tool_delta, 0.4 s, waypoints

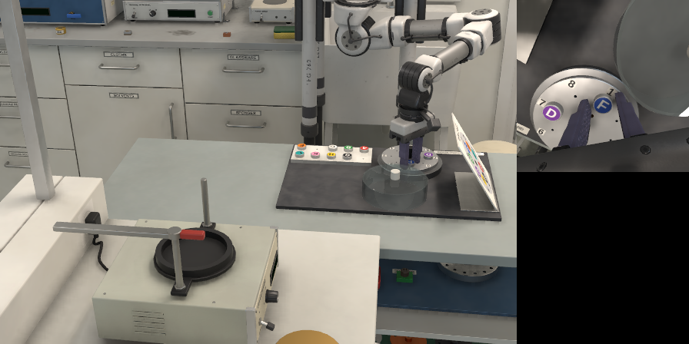R 350 858 1659, 1 100 1, -79 1 -61, 33. Camera 909, -2 47 88, 100 4 0

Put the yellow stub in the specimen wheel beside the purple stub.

R485507481500500500498
